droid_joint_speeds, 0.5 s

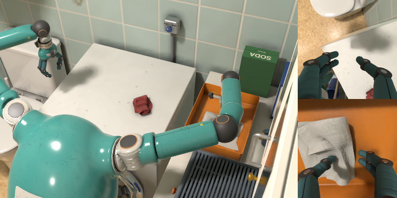R joints 113 92 -94 84 105 -80 14, 530 -468 880, -1 -1 -100, 100 0 -1, 58, tips 0 -40 146, 12 35 147, -12 35 147. L joints 135 98 -90 116 -68 94 25, 427 319 1005, 1 0 -100, 93 -38 1, 43, tips 0 30 146, 12 -30 146, -12 -29 147. Torso joints 386. Base. Camera -610 -613 2181, 63 28 -72, 38 -93 -3

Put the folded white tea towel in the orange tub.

[0.00, 0.06, 0.01, 0.06, -0.01, 0.00, 0.01, 0.49, 0.000, 0.003, -0.001, 0.000, 0.000, 0.000, 0.000, 0.000, 0.000, 0.00, 0.00, 0.00, 0.00, 0.00, 0.00, 0.00, 0.66, 0.000, 0.000, 0.000, 0.000, 0.000, 0.000, 0.000, 0.000, 0.000, 0.000, 0.000, 0.000, 0.000]
